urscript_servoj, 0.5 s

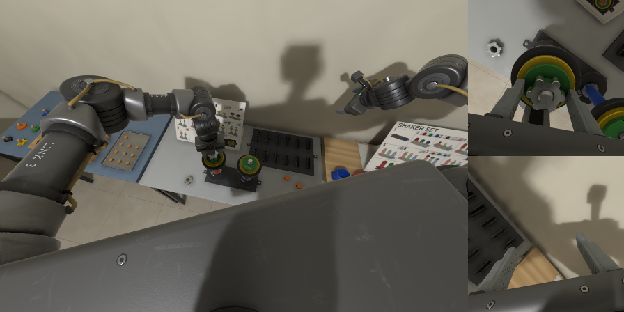R joints 78 89 -88 117 -50 -34 -114, 485 -583 405, 62 -24 -75, 44 -68 59, 84. L joints 82 -3 -108 84 -71 -6 -8, 464 -5 242, -1 0 -100, -9 -100 0, 61. Torso joints 930. Base. Head -14 62. Camera 113 -16 861, 46 -11 -88, -24 -97 0
servoj([1.3645, 1.5544, -1.5300, 2.0481, -0.8748, -0.5963, -1.9855]) # right
rq_move(60) # right
servoj([1.4261, -0.0441, -1.8914, 1.4742, -1.2475, -0.1090, -0.1421]) # left
rq_move(114) # left
set_torso([0.930])
set_base([0.000, 0.000, 0.0000])
set_head([-0.2412, 1.0803])

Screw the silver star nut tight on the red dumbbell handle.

servoj([1.3657, 1.5545, -1.5291, 2.0482, -0.8773, -0.5954, -1.9847]) # right
servoj([1.4171, -0.0399, -1.8738, 1.4755, -1.2618, -0.1209, 0.9667]) # left
set_base([0.000, 0.000, -0.0004])
